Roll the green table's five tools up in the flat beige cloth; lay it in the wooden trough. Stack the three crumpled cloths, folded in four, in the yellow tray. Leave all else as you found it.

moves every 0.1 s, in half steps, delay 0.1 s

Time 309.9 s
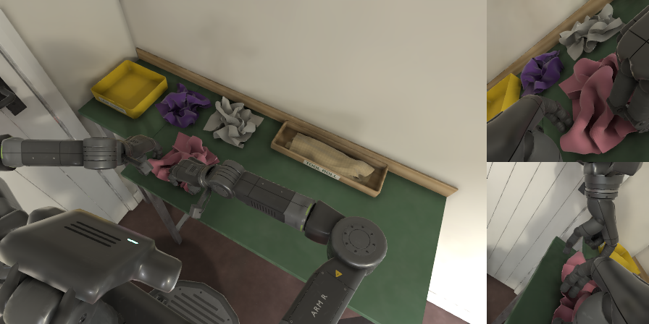C558 R461689350480597513417476550035t515522624i524572625m506572625r490540566l479539560e556634291 L435687367500600500463500407046t515484624i524423625m507422625r490460566l478461560e346642341

Lt500495500
Lt500496500i500504500m500505500
Lt500496500i500504500m500505500
Rt500498500 Li500504500
Lt500496500i500504500m500505500
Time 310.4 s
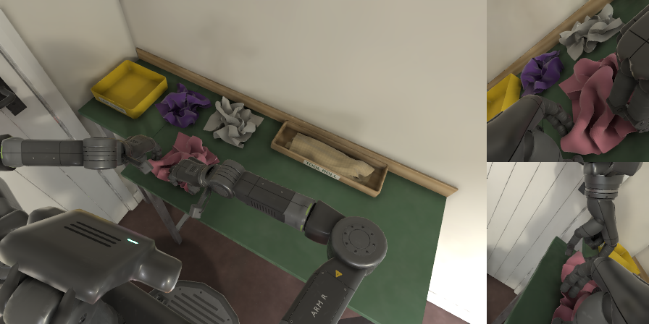C558 R461689350480597513417476550035t515522625i524572625m506572625r490540566l479539560e555634291 L435687367500600500463500407032t515477624i524430625m506431625r490460566l478461560e346642341

Lt500496500i500504500m500505500
Lt500496500i500504500
Lt500496500i500504500m500505500
Lt500496500i500504500m500505500
Lt500496500i500504500m500505500
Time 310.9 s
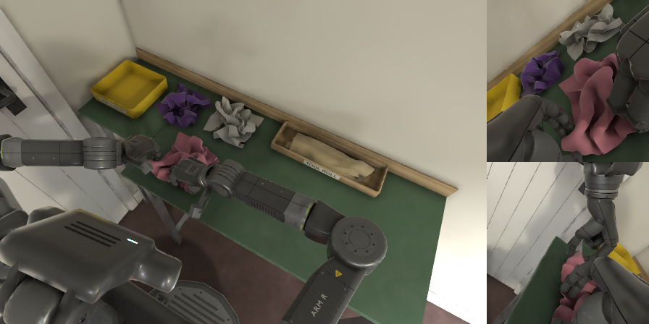C558 R461689350480597513417476550035t515522624i524572625m506572625r490540566l479539560e555634291 L435687367500600500463500407020t515472624i524436625m506437625r490460566l478461560e346642341

Lt500496500i500505500m500505500
Lt500496500i500505500m500505500
Rt500498501 Lt500496500i500505500m500505500
Lt500496500i500505500m500505500
Lt500496500i500505500m500505500
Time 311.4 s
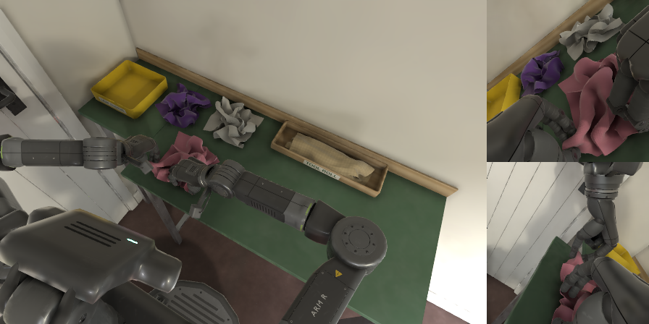C558 R461689350480597513417476550035t515522624i524572625m506572625r490540566l479539560e555634291 L435687367500600500463500407007t515466624i524443625m506445625r490460566l478461560e346642341

Lt500495500i500505500m500505500
Lt499495500i500505500m500505500
Lt500495500i500506499m500505500
Rt500497500 Lt500493499i499507498
Lt500492499
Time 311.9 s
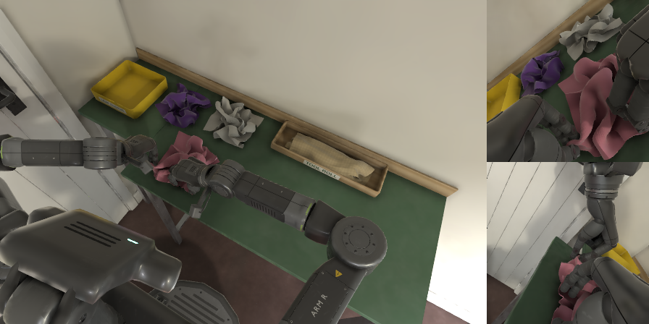C558 R461689350480597513417476550035t515522625i524572625m506572625r490540566l479539560e555634291 L435687367500600500463500407000t515463626i525450625m507450627r490460566l478461560e346642341

Lt500493498i499502499m499504498
Lt501488496i498504498m499507496r500500498l501500498
Lt501483494i497507498m498509495r500500497
Lt502482494m499509495l501500497
Lr500500497l501500497
Lt502483494r500500497
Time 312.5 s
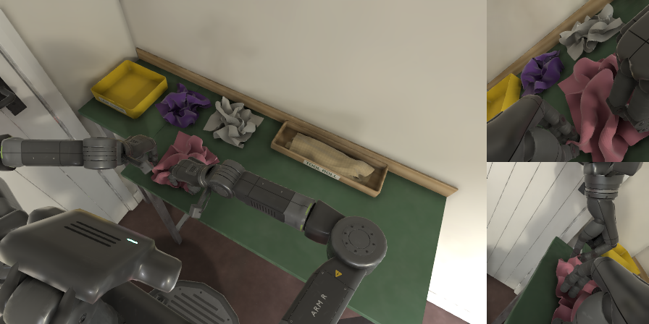C558 R461689350480597513417476550036t515521624i524572625m506572625r490540566l479539560e555634291 L435687367500600500463500407000t515461625i524450626m507451626r490460564l479461557e346642341

Li498508497r500500497l500500498
Lr500500497l500500498
Rt499497500 Ll500500498
L498498499r500500497l500499498
L493496502l500499498
L487494507500504500500r499499498
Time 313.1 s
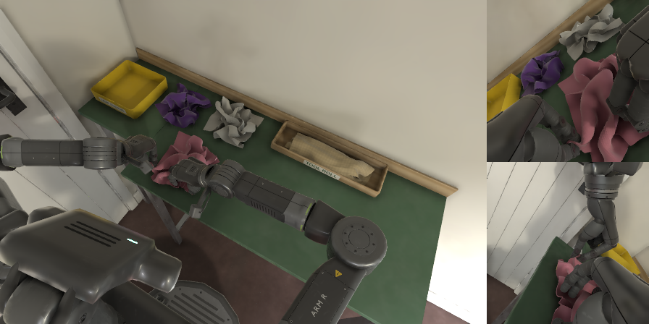C558 R461689350480597513417476550036t515521624i524572625m506572625r490540566l479539560e555634291 L435687367500600500463500407000t515462625i524450626m508451626r491460559l479461553e346641341

L476490515500506500500l500499499
L466488522500510500500l500499499
L461486525500510500500r500499499
L461486525500510500500l500499499
L463486525500510500500r500499499
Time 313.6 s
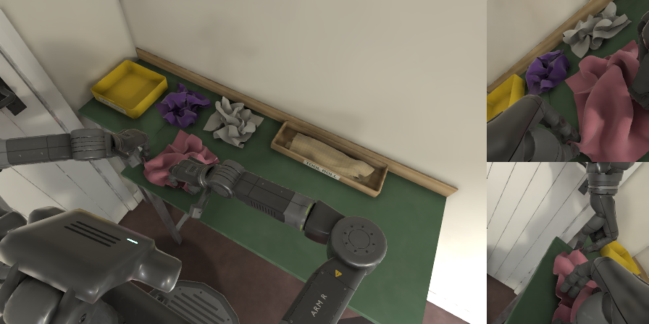C558 R461689350480597513417476550036t515521624i524572625m506572625r490540566l479539560e555634291 L428685372500600500458500409000t515462625i524450626m508451626r490459557l478459552e340639334

Rt500498501 L466488522500510500500r500498499
L472490517500508500500
L481492511500506500500
L491494506
hold
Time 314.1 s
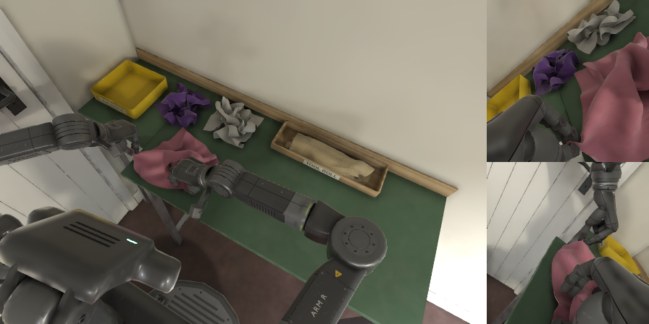C558 R461689350480597513417476550036t515521624i524572625m506572625r490540566l479539560e555634291 L420683377500600500451500413000t515462625i524450626m508451626r490457556l478458551e334637326

hold
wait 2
R500506497495500494500
R498508499491500486500e477476517
R497510500487500477500
R496510502485500476500t500496501
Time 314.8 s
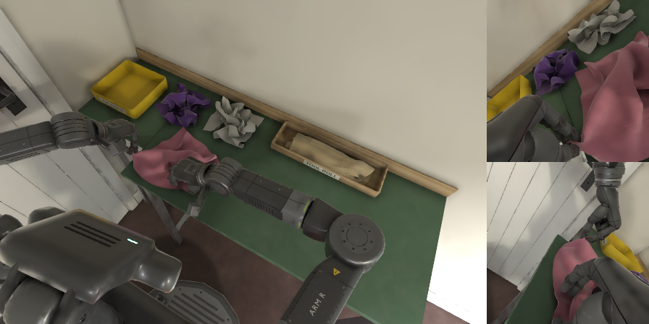C558 R461689350486599509416483551035t515522624i524572625m506572625r490540566l479539560e552630293 L420682377500600500451500413000t515462625i524450626m508451626r490457556l478458551e334637326

R496508499486500479500
R498508499489500484500
hold
hold
R504504495501500498500t500496500
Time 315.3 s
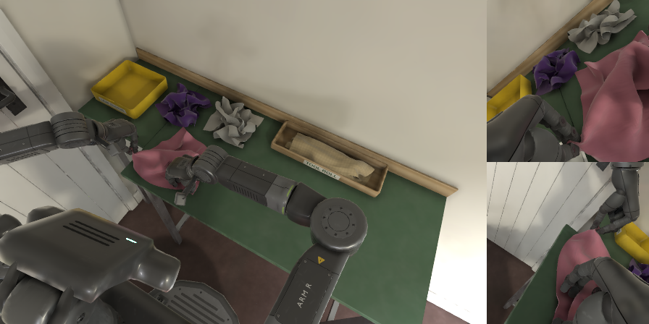C558 R460690351499600500415499552035t515522625i524572625m506572625r490540566l479539560e546626297 L420683378500600500451500413000t515462625i524450626m508451626r490457556l478458551e334637326

hold
hold
hold
Rt500505500i500496500m500495500
hold
Rt500506500i500496500
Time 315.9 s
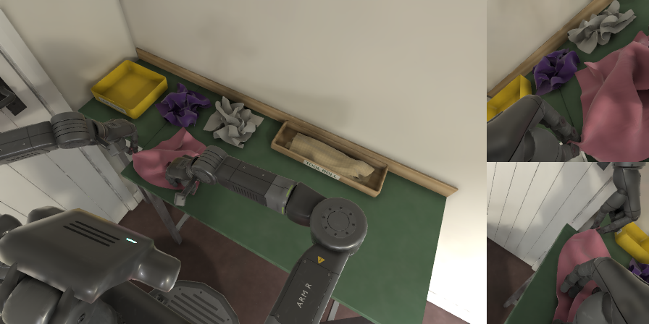C558 R460690351500600500415500552034t515521625i524571625m506570625r490540566l479539560e546626297 L420682377500600500451500413000t515462625i524450626m508451626r490457556l478458551e334637326

Rt500506500i500495500m500495500
Rt501506500m500495500
Rt501506499i500495500m500495500
Rt501507499i500495500m500495500
Ri500495500m500495500
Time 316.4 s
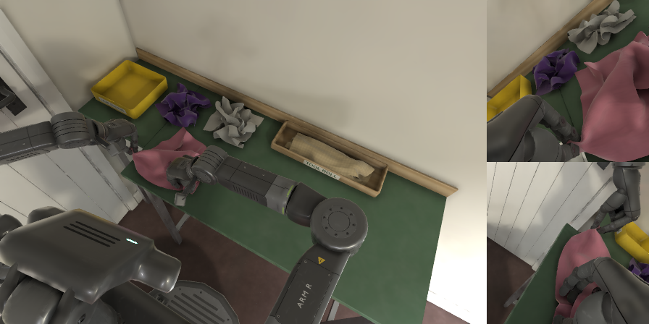C558 R460690351500600500415500552023t515527625i524565625m506563625r490540566l479539560e546626297 L420682377500600500451500413000t515462625i524450626m508451626r490457556l478458551e334637326

Rt500504500i500495500m500495500
Rt500503500i500495500m500495500
Rt500503500i500495500m500495500
Rt500504500i500495500m500495500
Rt500504500i500495500m500495500
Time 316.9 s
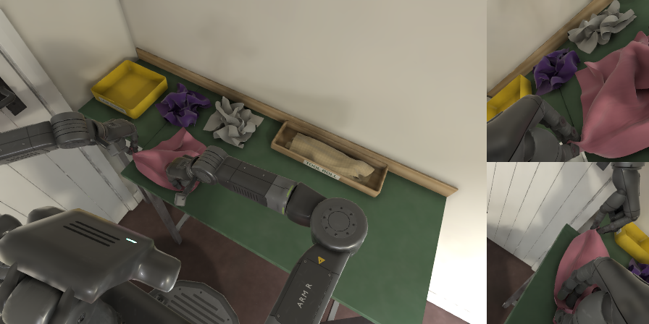C558 R460690351500600501415499552008t515533624i524558626m506555625r490540566l479539560e546626297 L420682377500600500451500413000t515462625i524450626m508451626r490457556l478458551e334637326

Rt500505500i500494500m500495500
Rt500505500i500494500m500495500
Rt500506500i500493499m500494500
Rt500504499i499495499m500498499
Rt500510497i498495498m499494497r500500499l500500499
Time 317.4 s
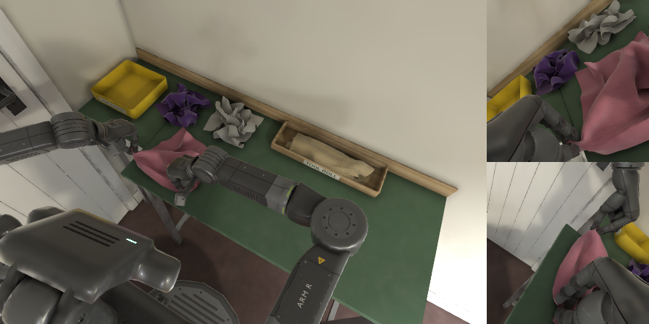C558 R460690351499600501415499552001t515534626i525551626m507551627r490540566l479539560e546626297 L420682377500600500451500413000t515462625i524450626m508451626r490457556l478458551e334637326

Rt501516495i497493497m499492496r500500497l500500497
Rt501519494i498491497m499490496l501500497
Ri498492497r500500497
Rr500500497l501501497
hold
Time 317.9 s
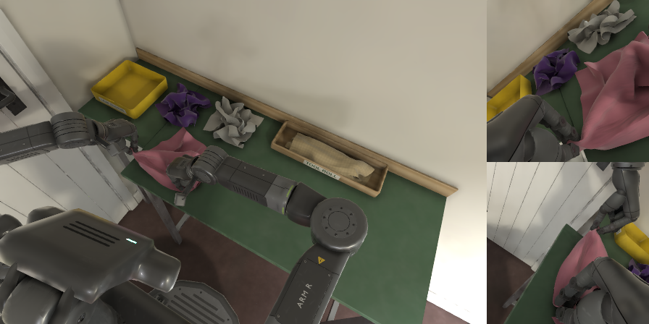C558 R460690351500600501415499552000t515537625i524549625m507550626r490540563l479539557e546626297 L420682377500600500451500413000t515462625i524450626m508451626r490457556l478458551e334637326

Rr500500497
Rr500501497l500500498
R504504495
R504496495500502500500r500501497l500501498 L501492498
R504486495l500501498 L502486497500500497500
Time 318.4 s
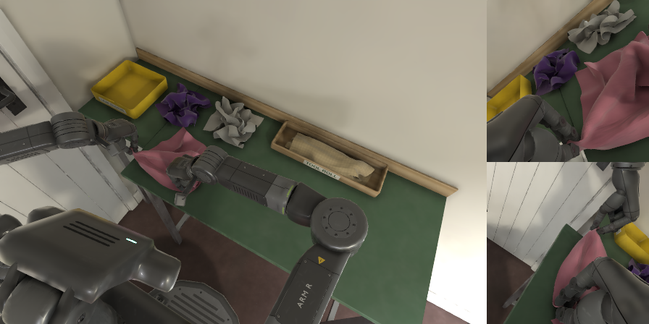C558 R460690351500600501415499552000t515537625i524549625m508551627r490541558l478540553e546626297 L420682378500600499451500413000t515462625i524450626m508451626r490457556l478458551e334637326

R505468496500506503500r500501498 L502478497498500496500
R505452496502508504500l500501499 L502472494498500496500
R506446495504508505500r500501499e512468484 L502468494498500496500
R507452498504506505500r500501499e508468486 L504470495496500495500
R504470498502504504500e503482492 L502480497
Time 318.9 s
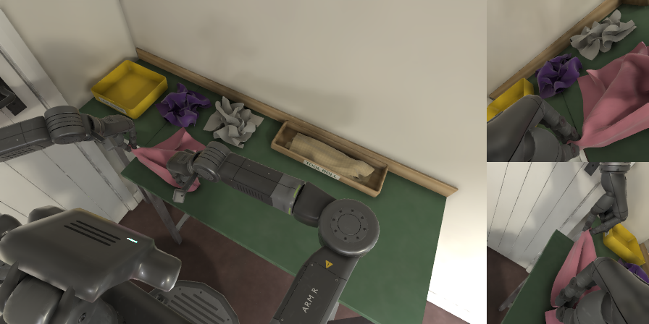C558 R461681350497600503418496557000t515537625i524549625m508551627r490542556l478542551e548622294 L420677377503600498451500413000t515462625i524450626m508451626r490457556l478458551e334637325

R501486498r500501499e501498498
Re499502502
hold
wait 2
R502496497 L501494498
R505484496502502501500 L504486498501500498500
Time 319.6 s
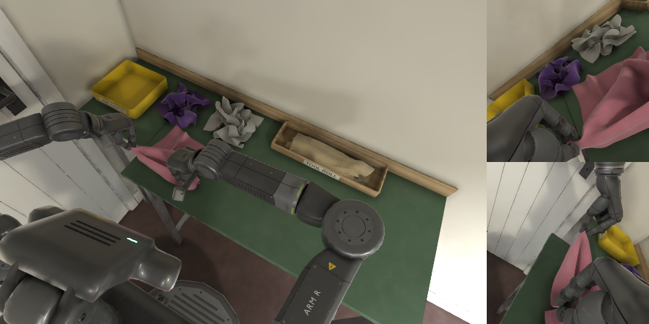C558 R461679351496600503418495558000t515537625i524549625m508550627r490543556l478542551e549619293 L420675377505600497451500413000t515462625i524450626m508451626r490457556l478458551e334637325

R509468494503506502500 L508472493501502496500
R516450489505508506500 L513456490500502493500
R520436487507508508500 L517442488499504492500
R525430487507510508500 L520438487497504490500
R525430487507510508500e526466462 L521438486497506490500
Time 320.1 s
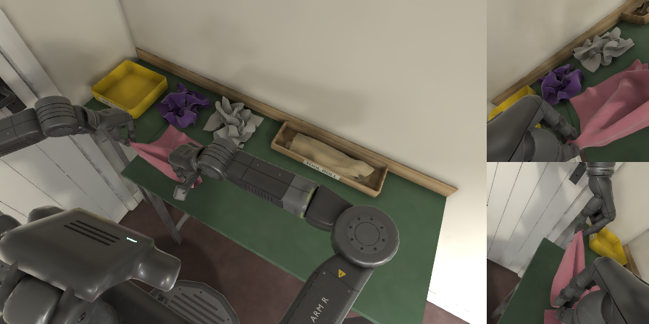C558 R464670349492599506422490561000t515537625i524549625m508551627r490543556l478542551e553616289 L423668376509600497449502414000t515462625i524450626m508451626r490457556l478458551e335637326

R528434483507510508500 L523440483499506489500
R532436481507510508500 L530440480499506489500
R538440476507512508500 L534442478497508488500
R542442474508512509500 L540444478498508486500
R545444474508510509500 L541446476498508486500
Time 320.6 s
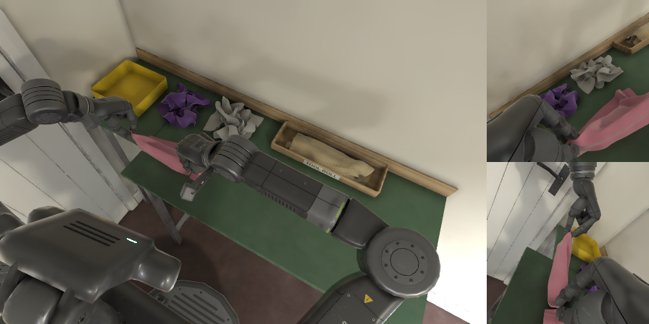C558 R473652345486598514430480568000t515537625i524549625m508551627r490543556l478542551e562608275 L431652371519598494445506417000t515462625i524450626m508451626r490457556l478458551e339636332

R545444474508510509500e533490444 L542446474498510486500
R545444474508510509500e529488442 L542446474498510486500e522488527
R545444474510510507500 L542446474498510486500e522486524
R546448472508510506500 L543450473498510486500
R550452470508510506500 L547456471497510488500
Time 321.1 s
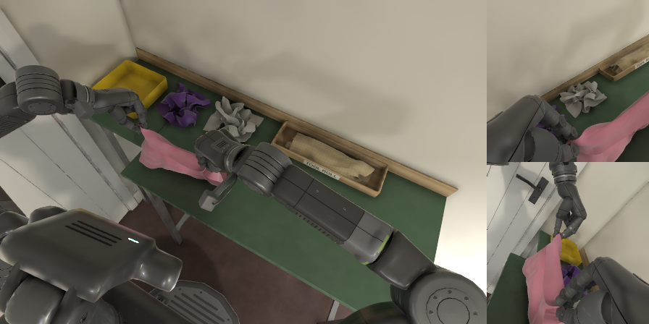C558 R484638340481595523438469572000t515537625i524549625m508551627r490543556l478542551e570606261 L442638365530595490439512422000t515462625i524450626m508451626r490457556l478458551e344633339

R554460469508510506500 L551462469499508489500
R557466468508510506500 L554466469499508489500
R558472467508510506500 L557470465499508492500
R560476465508508506500 L560474465499506492500
R562478465508508506500e520522427 L561476463500506493500
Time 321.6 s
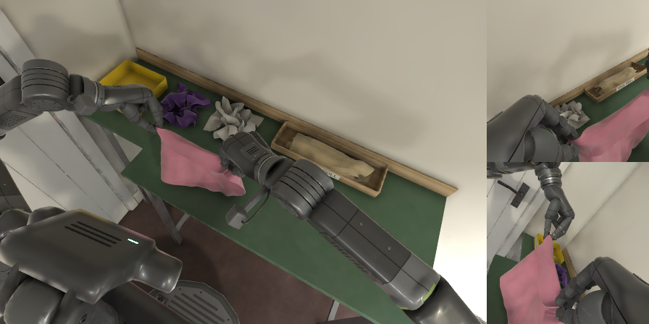C558 R498629333478592532446461575000t515537625i524549625m508551627r490543556l478542551e578611244 L455630358538592486435516426000t515462625i524450626m508451626r490457556l478458551e355631348

R564478463506508505500 L561478463499506492500e545480530
R560478465506510505500 L557478465500506493500
R551480469506508505500 L550480470500506493500
R541486476505506504500 L538486476499506494500
R528490483503504502500 L527490485
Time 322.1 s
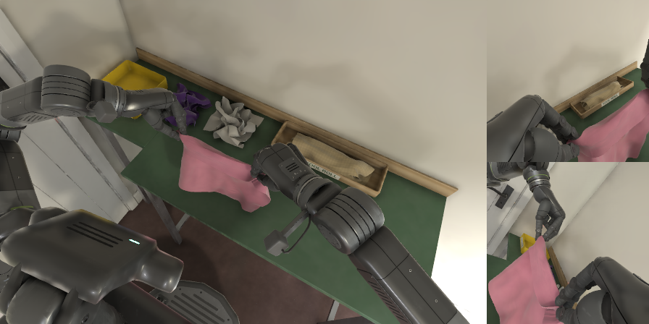C558 R513624325476589539454454576000t515537625i524549625m508551627r490543556l478542551e581617228 L470625350542589484432520429000t515462625i524450626m508451626r490457556l478458551e366626355

R512494491 L512494491500502497500
R502496497
hold
hold
hold
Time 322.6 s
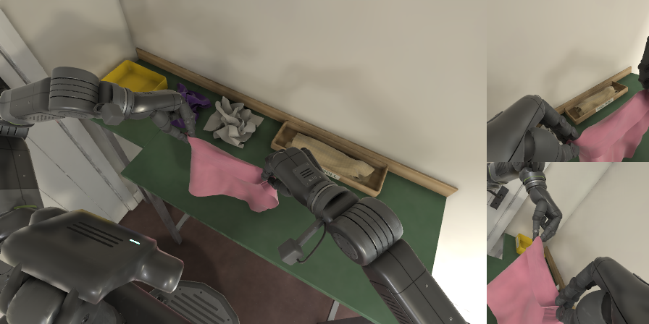C558 R515624324476588540455453576000t515537625i524549625m508551627r490543556l478542551e581618226 L472624349544588483431521430000t515462625i524450626m508451626r490457556l478458551e367626355

L500498497
hold
hold
hold
hold
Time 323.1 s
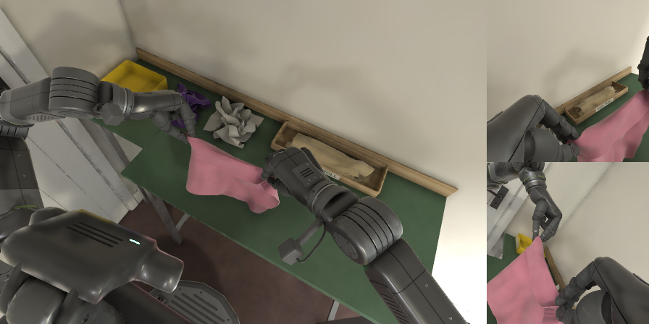C558 R515624324476588540455453576000t515537625i524549625m508551627r490543556l478542551e581618226 L473624349544588483431521430000t515462625i524450626m508451626r490457556l478458551e367626356

hold
R498498499 L497498500
hold
R497498498
hold
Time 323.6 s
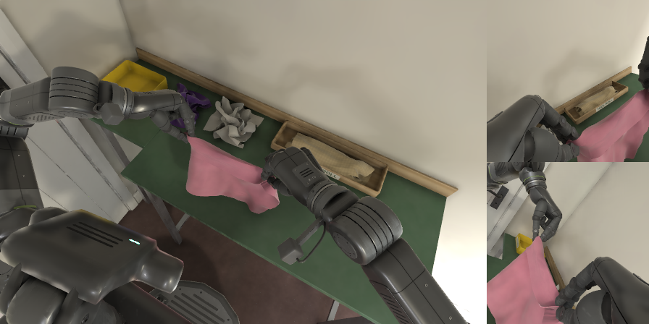C558 R515624324476588540455453576000t515537625i524549625m508551627r490543556l478542551e581618227 L472624349544588483431521430000t515462625i524450626m508451626r490457556l478458551e367626355

hold
hold
hold
hold
R498498499
